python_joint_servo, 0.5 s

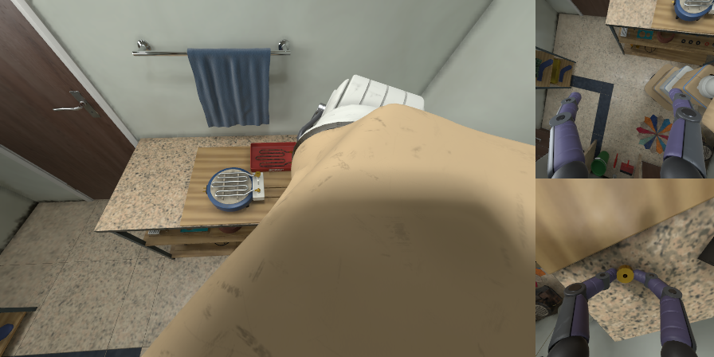R joints 6 -1 95 76 19 -73 -26, 27 -550 16, -1 0 -100, 6 -100 0, 20, tips 0 -18 145, 0 18 145. L joints 16 136 27 143 -43 37 -139, 300 276 591, 38 -20 -90, -71 -69 -15, 126, tips 0 75 146, 0 -74 147. Torso joints 708. Base. Head -63 55. Camera 69 -64 787, 25 -51 -82, -89 -46 1
right.servo_j([0.102, -0.017, 1.659, 1.323, 0.325, -1.281, -0.460])
right.gripper.move(0.020)
right.move_thumb(0.000, -0.018, 0.145)
right.move_index(0.000, 0.018, 0.145)
left.servo_j([0.278, 2.370, 0.468, 2.490, -0.743, 0.644, -2.425])
left.gripper.move(0.126)
left.move_thumb(0.000, 0.075, 0.146)
left.move_index(0.000, -0.074, 0.147)
torso.move(0.708)
base.move(0.000, 0.000, 0.000)
head.move(-1.098, 0.962)

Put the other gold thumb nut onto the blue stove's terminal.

right.servo_j([0.090, -0.035, 1.630, 1.394, 0.352, -1.338, -0.462])
right.gripper.move(0.006)
right.move_thumb(0.000, -0.013, 0.144)
right.move_index(0.000, 0.011, 0.144)
head.move(-1.096, 0.961)
